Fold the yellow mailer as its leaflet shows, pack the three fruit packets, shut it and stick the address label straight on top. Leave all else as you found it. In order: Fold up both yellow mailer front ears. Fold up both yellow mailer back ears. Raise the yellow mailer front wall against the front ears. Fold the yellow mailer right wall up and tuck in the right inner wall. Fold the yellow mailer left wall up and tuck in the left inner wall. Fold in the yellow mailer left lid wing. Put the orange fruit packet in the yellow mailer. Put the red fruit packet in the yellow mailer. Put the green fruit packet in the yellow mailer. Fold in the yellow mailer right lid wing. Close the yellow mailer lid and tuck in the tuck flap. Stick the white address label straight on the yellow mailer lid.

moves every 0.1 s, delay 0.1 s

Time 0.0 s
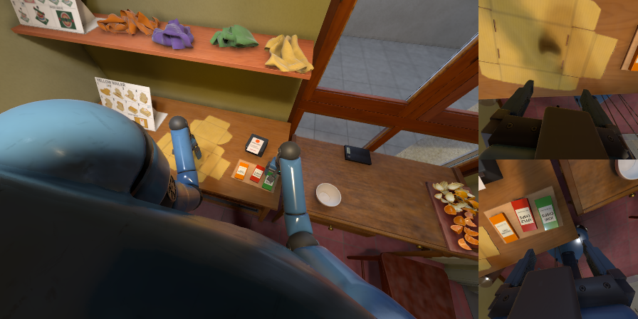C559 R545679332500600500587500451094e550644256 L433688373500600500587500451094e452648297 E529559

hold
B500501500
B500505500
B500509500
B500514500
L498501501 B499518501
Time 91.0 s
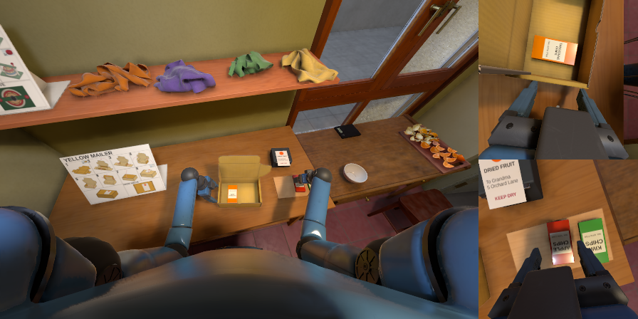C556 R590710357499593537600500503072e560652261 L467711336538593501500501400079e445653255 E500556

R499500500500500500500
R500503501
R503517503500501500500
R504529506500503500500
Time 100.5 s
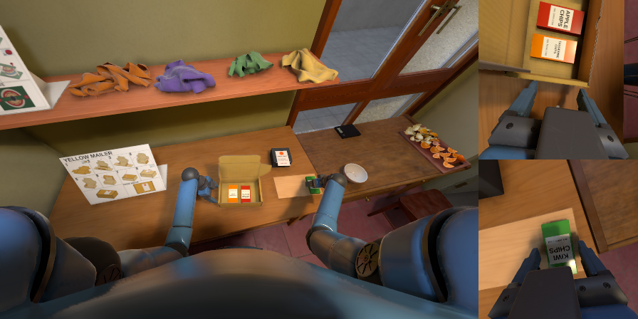C556 R611722356498593537600500506075e569649269 L467711335538593500500500400080e446653255 E500556

R500503500
hold
hold
hold
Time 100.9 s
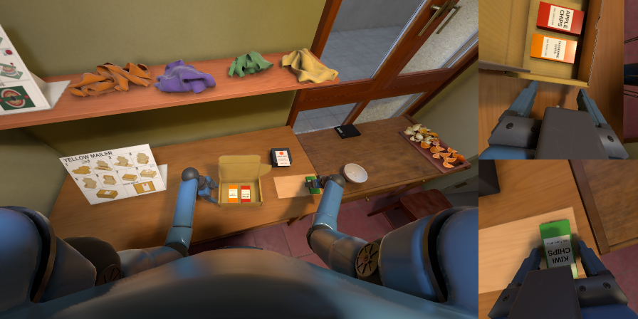C556 R611723356498593538600500506075e570649270 L467711335538593500500500400080e446653256 E500556

hold
hold
R500500499
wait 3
R500500500500500500497
R500500500500500500496
hold
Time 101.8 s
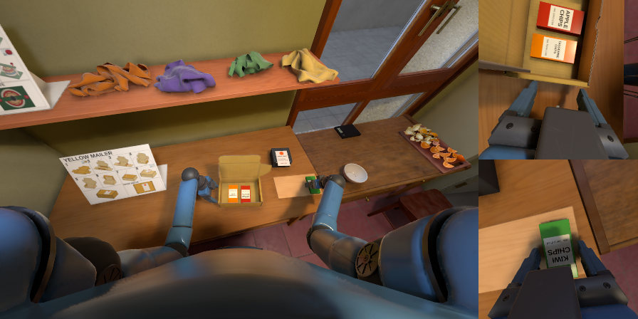C556 R611723356498593538600500506075e569649270 L467711335538593500500500400080e446653256 E500556

R500499500
hold
R500499500500500500497
hold
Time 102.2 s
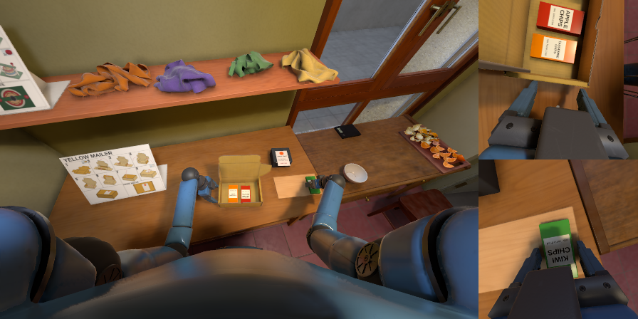C556 R611723356498593538600500506069e569649270 L467711335538593500500500400080e446653256 E500556

R500500500500500500497
hold
R500500500500500500497
hold
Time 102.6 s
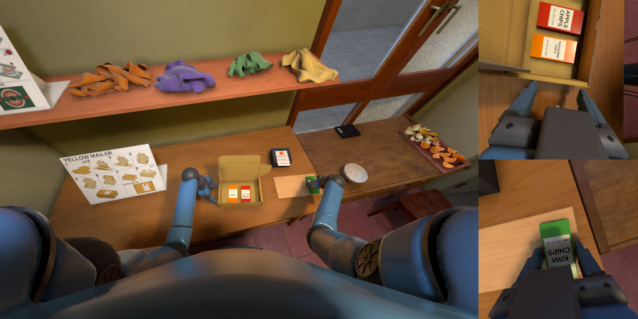C556 R611723356498593538600500506063e569649270 L467711335538593500500500400080e446653256 E500556

R500500499500500500497
hold
R500500500500500500497
hold
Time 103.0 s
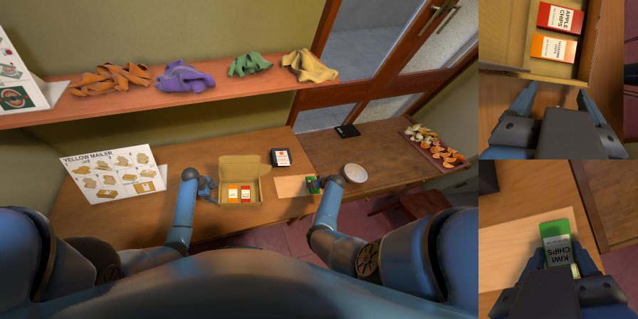C556 R611723356498593538600500506057e569649270 L467711335538593500500500400080e446653256 E500556

R500499500500500500497
hold
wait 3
R500473500
R498447500
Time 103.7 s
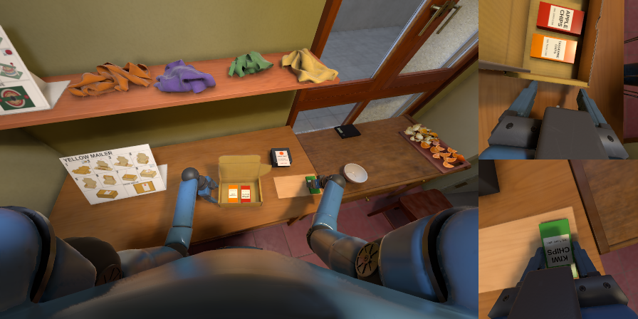C556 R611723356498593538600500506055e569649270 L467711335538593500500500400080e446653256 E500556

R489442498
R476450496
R459469494500501500500
R444488492 L500500500
